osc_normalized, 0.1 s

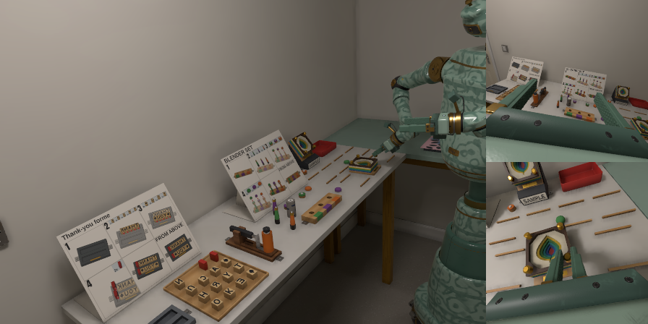R 245 -437 79, 49 -59 -64, -76 -65 0, 15. L 466 193 434, 79 -60 -7, -61 -79 -11, 110. Base. Camera 1123 1280 837, -11 -92 -37, -98 16 -12

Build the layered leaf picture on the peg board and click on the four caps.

[0.004, -0.006, -0.007, 0.000, 0.000, 0.000, 1.00, 0.000, 0.000, 0.000, 0.000, 0.000, 0.000, -1.00, 0.000, 0.000, 0.000]
